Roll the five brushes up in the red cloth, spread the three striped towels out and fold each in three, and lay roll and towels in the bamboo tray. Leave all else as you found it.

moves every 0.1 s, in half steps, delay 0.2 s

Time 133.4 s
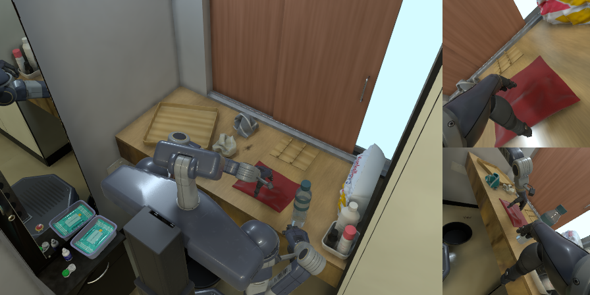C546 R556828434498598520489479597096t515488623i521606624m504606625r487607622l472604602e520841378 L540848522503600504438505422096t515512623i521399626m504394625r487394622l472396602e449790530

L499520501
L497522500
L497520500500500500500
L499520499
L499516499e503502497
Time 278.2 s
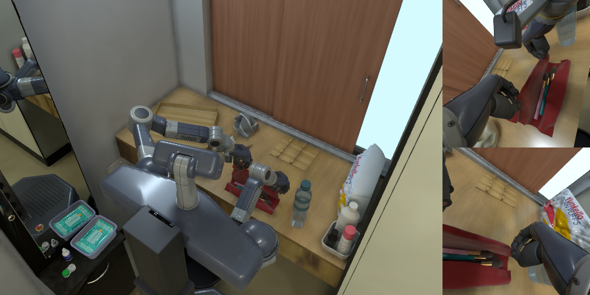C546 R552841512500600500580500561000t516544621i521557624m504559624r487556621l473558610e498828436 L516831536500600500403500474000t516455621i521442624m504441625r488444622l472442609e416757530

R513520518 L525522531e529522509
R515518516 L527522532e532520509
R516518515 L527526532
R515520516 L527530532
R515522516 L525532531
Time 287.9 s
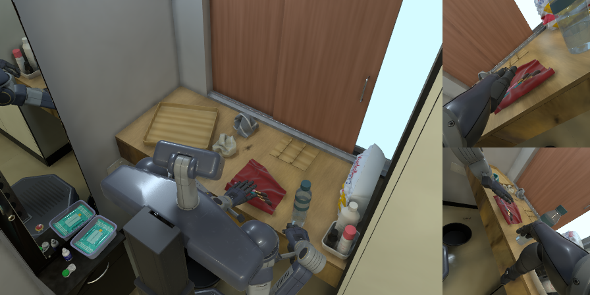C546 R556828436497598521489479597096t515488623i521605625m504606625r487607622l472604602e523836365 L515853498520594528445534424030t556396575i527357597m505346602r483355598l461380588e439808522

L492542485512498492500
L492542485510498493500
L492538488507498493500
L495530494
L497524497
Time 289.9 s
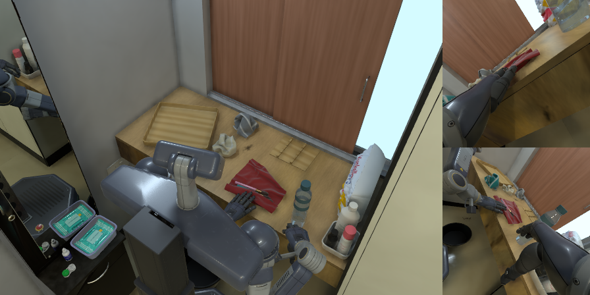C546 R556828436497598521489479597096t515488623i521605625m504606625r487607622l472604602e523836365 L517873500527588538450547427030t556396574i527356597m504346601r483355598l461380588e441815518

L509500513l499497496
L509500513
L507500510m500502502l499497496
Ll499498496
L500500500l499499497
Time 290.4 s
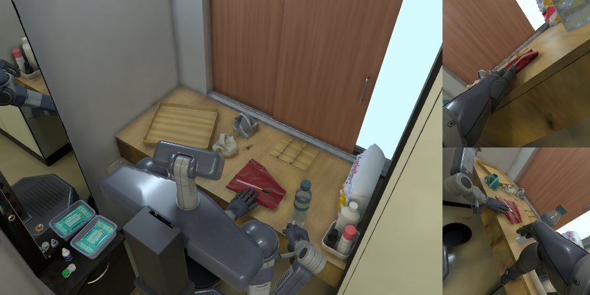C546 R556828436497598521489479597096t515488623i521605625m504606625r487607622l472604602e523836365 L520873504527588539450547428030t556396574i527356597m504346601r483355598l461378587e442814518

Lm500502502l500500499
Lm500502503
Lr499500500
Ll499498497
Ll499497496
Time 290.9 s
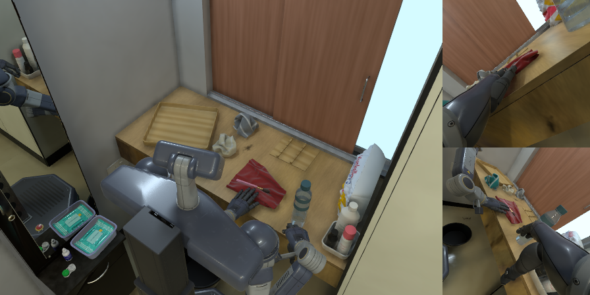C546 R556828436497598521489479597096t515488623i521605625m504606625r487607622l472604602e523836365 L520872505527588539450547428030t556396574i527356597m504346601r483355597l460379587e442814518

hold
Lm501502502r501500500l499497495
Lm501501501l500499498
Lm501502502
hold
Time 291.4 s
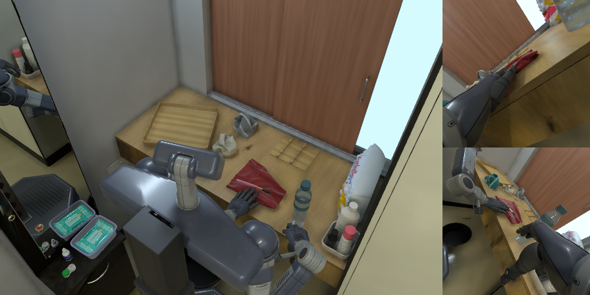C546 R556828436497598521489479597096t515488623i521605625m504606625r487607622l472604602e523836365 L520873505527588539450547428030t556396574i527356597m504346602r482355597l460377586e442814518

Lm501503503l499498497
Ll500501500
L501502504l500500499
L505502509
L508502512l499497495e507492507
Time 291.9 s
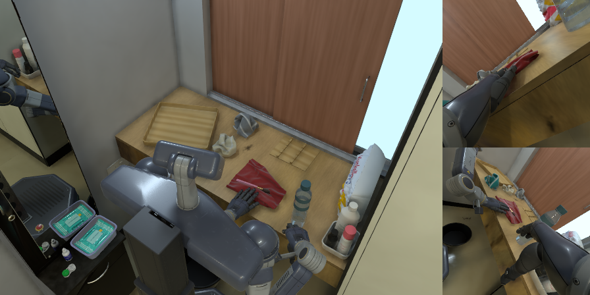C546 R556828436497598521489479597096t515488623i521605625m504606625r487607622l472604602e523836365 L520872505527588539450547428030t556396574i527356597m505347602r483355597l460379587e442814518

L509502513m500502502l499498495
L512500513l499498494
L511500515499500501500m500501502l500499497
L509500513l500500501
L508500512i500502502m500501501l500499500
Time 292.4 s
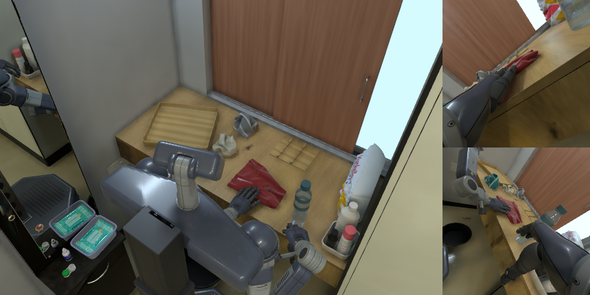C546 R556828436497598521489479597096t515488623i521605625m504606625r487607622l472604602e523837364 L523873508527588539450547428030t556396574i527355596m505348603r483354597l460377584e443813519

L505500509m500501501l500501502
hold
L500500500i500502502
hold
Li501503503m500501500
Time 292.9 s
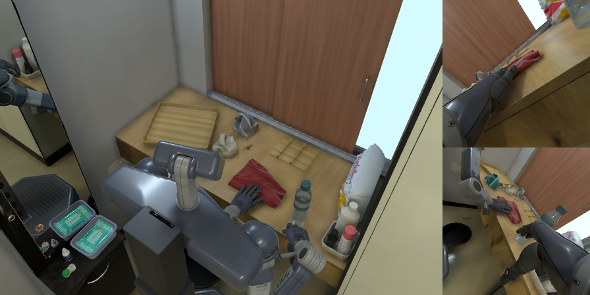C546 R556828436497598521489479597096t515488623i521605625m504606625r487607622l472604602e523837364 L525873511527588539450547428030t556396574i526356596m505347603r483355597l460377584e443812520

hold
hold
Lm500499500
Li500503504
Lm500499500
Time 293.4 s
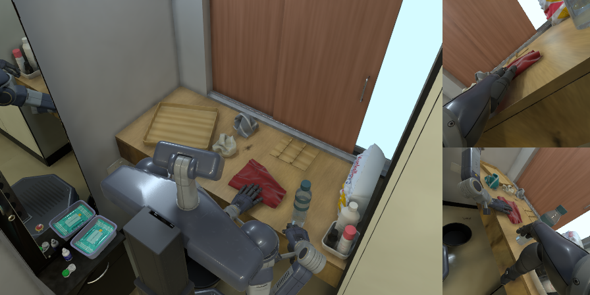C546 R556828436497598521489479597096t515488623i521605625m504606625r487607622l472604602e523837364 L525872511527588539450547428029t556396574i527356596m504348602r483355597l460377585e443812520

hold
Lm500500499
hold
hold
L499492499m500502502
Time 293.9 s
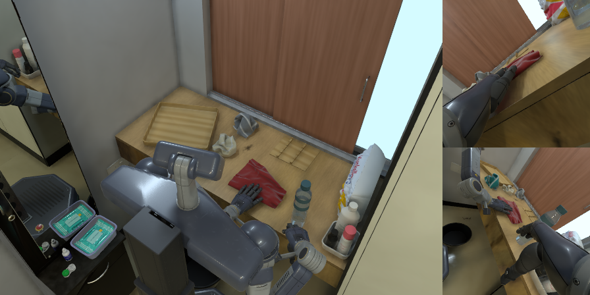C546 R556828436497598521489479597096t515488623i521605625m504606625r487607622l472604602e523837364 L525872511527588539450547428030t556396574i527356596m504346602r483355597l460377585e443812520

R499500499 L499484499m500500499
L500478500m500498496
L497472503499500501500i500498498m500499498
L484456518493502507500e477460526
L470440532485504511500i500498497e454434539
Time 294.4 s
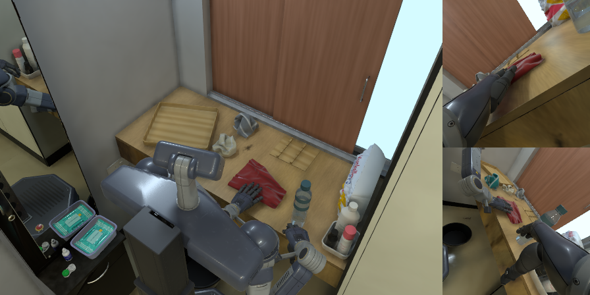C546 R556828436497598521489479597096t515488623i521605625m504606625r487607622l472604602e523837364 L525869511527589538449546427027t556396574i527359600m504350606r483355597l460377585e442810521

L465434539481506515500m500499498e440426538
L464434538481506515500m500496495e438422532
L466434537481506515500e441416527
L469438534482506513500e445420517
L479460519488504508500e466450507
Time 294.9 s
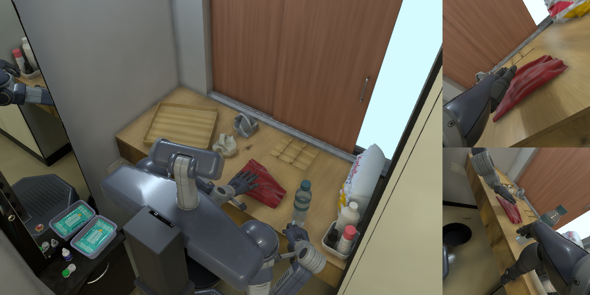C546 R556828436497598521489479597096t515488623i521605625m504606625r487607622l472604602e522837365 L516853519517596523442529424027t556396574i527357597m504352609r483355597l460377585e427790530

Lm500495494
hold
hold
hold
hold
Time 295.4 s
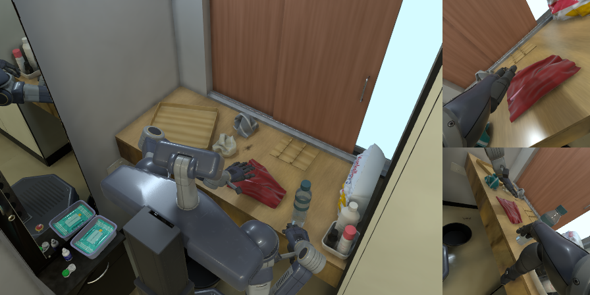C546 R556828436497598521489479597096t515488623i521605625m504606625r487607622l472604602e523837365 L513846523513598516439521424028t556396574i527357597m504349606r483355597l460377585e423783531

Lt500502503i500504505m500502502r500502502
Lt498509510i502510511m500551522r501522517l501507507
Lt492515516i502523519m501598503r504577519l506543520
Lt483520516i502526519m501602457r507603482l515579501
Lt480518512i501519512m500559436r506581447l516575465
Lt485509503i500509505r504534446l520540454
Lt493505500i500506503l508507470
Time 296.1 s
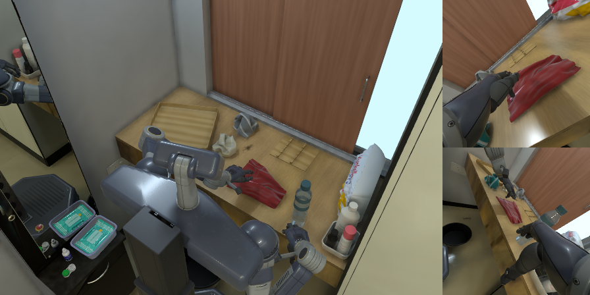C546 R556828436497598521489479597096t515488623i521605625m504606625r487607622l472604602e522837365 L513846523513598516439521424000t543413592i529381617m505457593r488449604l461444599e423783531

Lt499503501l500500491
L497498503m500500499r500499495l500500495
L484500518494504505500t500502501l500499496
L467502532488508511500t500501499
L461500541487508512500t499500499e451444496
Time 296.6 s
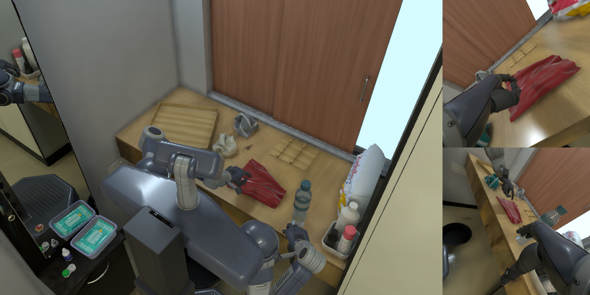C546 R556828436497598521489479597096t515488623i521605625m504606625r487607622l472604602e522837365 L512846523512598515438520424000t533422595i529390622m505460564r491463561l478463556e420782531

L461500541487508512500e463438495
L463502539487510512500
L463502539487510512500
L463500539487508512500
L466500537488508511500
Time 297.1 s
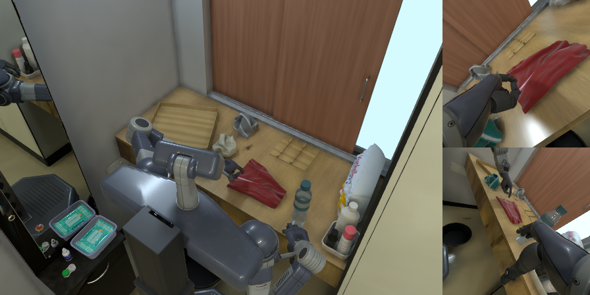C546 R556828436497598521489479597096t515488623i521605625m504606625r487607622l472604602e523837365 L502847534501600502430503428000t532422594i529390622m505460564r490463559l478462555e410766529

L478498523493504507500e499462496
hold
hold
hold
L500514494
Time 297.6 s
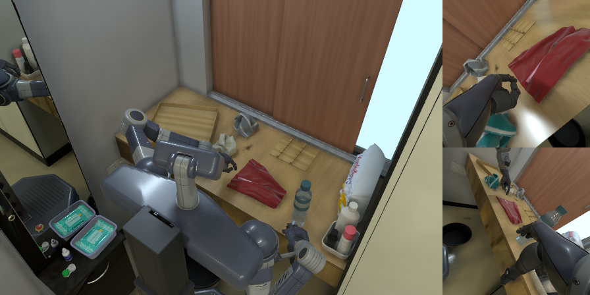C546 R556828436497598521489479597096t515488623i521605625m504606625r487607622l472604602e522837365 L496847540495600495427493432000t532422594i529390622m505460564r490463559l478462555e409758528

L499528493
L498534491
L498532491
L500528494
L503522494
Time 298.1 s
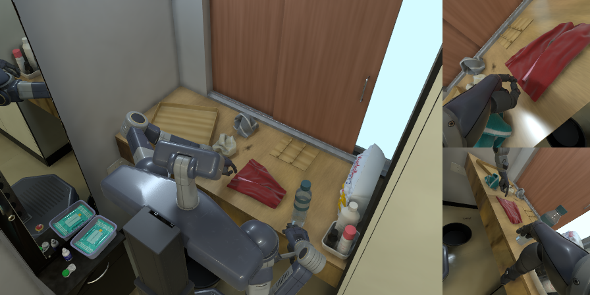C546 R556828436497598521489479597096t515488623i521605625m504606625r487607622l472604602e522837365 L496853539495600495427493432000t532422594i529390622m505460564r490463559l478462555e409765529

L509512492
L513502491e517502506
L516498491
L518498490
L518498490
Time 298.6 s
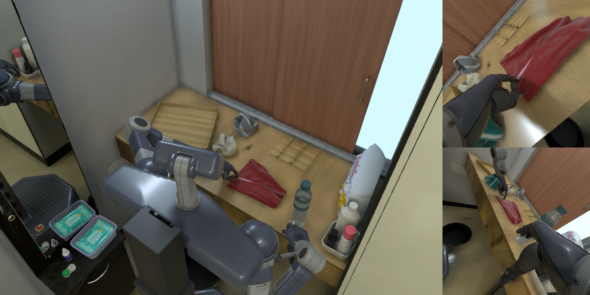C546 R556828436497598521489479597096t515488623i521605625m504606625r487607622l472604602e522837365 L498857537495600495427493432000t532422594i529390622m505460564r490463559l478462555e412768530

L519498491
L518498490
L518500490
L518500490
L515498492
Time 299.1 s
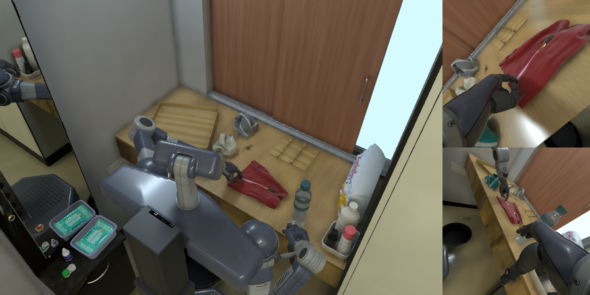C546 R556828436497598521489479597096t515488623i521605625m504606625r487607622l472604602e522837365 L503857535495600495428493431000t532422594i529390622m505460564r490463559l478462555e417771531

L506488497
L498478504
L497466503e499470499
L500458497e497462500
L503454497e501462499
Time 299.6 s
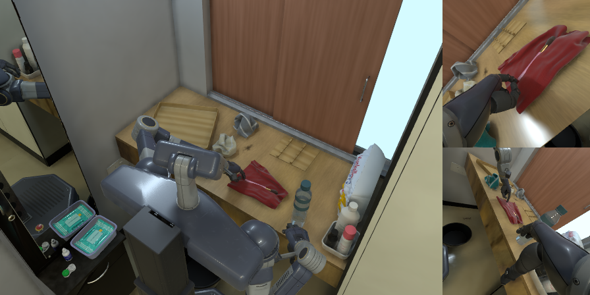C546 R556828436497598521489479597096t515488623i521605625m504606625r487607622l472604602e522837365 L505854535495600495428493431000t532422594i529390622m505460564r490463559l478462555e418768532

L503458497
L501474499
hold
L499498499
hold
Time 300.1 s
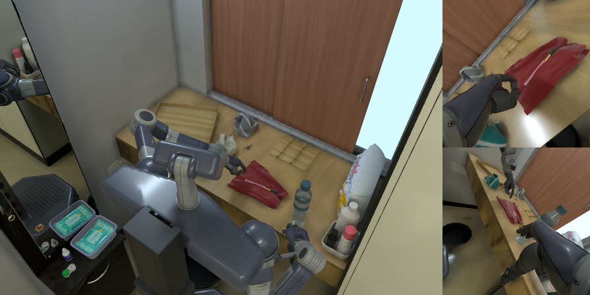C546 R556828436497598521489479597096t515488623i521605625m504606625r487607622l472604602e522837365 L506845534495600495428493431000t532422594i529390622m505460564r490463559l478462555e418761531

L502500493501500499500
L511498468509494492500
L524496440516488485500
L532494428519486483500e546556509
L536494427521486481500e565560509
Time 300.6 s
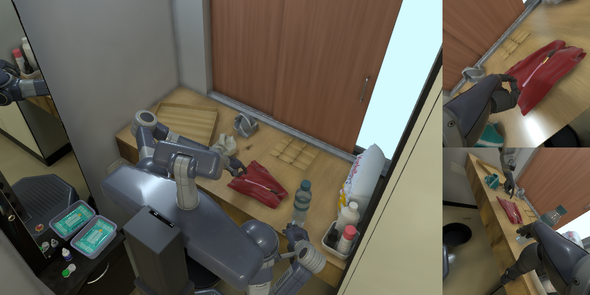C546 R556828436497598521489479597096t515488623i521605625m504606625r487607622l472604602e522837365 L509845528500600501430501428000t532422594i529390622m505460564r490463559l478462555e420767532

L535496428522486483500e579568504
L530496432519486483500e587562497
L518496457512490489500
hold
hold
